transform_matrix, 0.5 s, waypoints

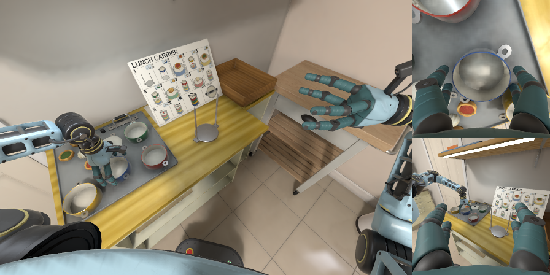R 440 -154 354, 12 99 -7, 99 -13 -3, 112, tips 19 -66 131, 19 66 131, -19 66 131, -19 -66 131. L 325 409 41, 0 0 -100, -97 -26 0, 109, tips 19 63 131, 19 -63 131, -19 -63 131, -19 63 131. Base. Camera 127 16 565, 61 12 -78, 20 -98 0
right matrix: 0.039 0.992 0.124 0.440 0.066 -0.126 0.990 -0.154 0.997 -0.031 -0.071 0.354; gripper: 0.112; thumb: 0.019 -0.066 0.131; index: 0.019 0.066 0.131; middle: -0.019 0.066 0.131; ring: -0.019 -0.066 0.131
left matrix: 0.256 -0.967 0.002 0.325 -0.967 -0.256 0.002 0.409 -0.001 -0.002 -1.000 0.041; gripper: 0.109; thumb: 0.019 0.063 0.131; index: 0.019 -0.063 0.131; middle: -0.019 -0.063 0.131; ring: -0.019 0.063 0.131
base: 0.000 0.000 0.000

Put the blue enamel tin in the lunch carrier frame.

right matrix: 0.040 0.992 0.123 0.441 0.064 -0.125 0.990 -0.155 0.997 -0.032 -0.069 0.354
left matrix: 0.270 -0.963 0.003 0.325 -0.963 -0.270 0.003 0.409 -0.002 -0.004 -1.000 0.033; gripper: 0.106; thumb: 0.019 0.060 0.131; index: 0.019 -0.060 0.131; middle: -0.019 -0.060 0.131; ring: -0.019 0.060 0.131
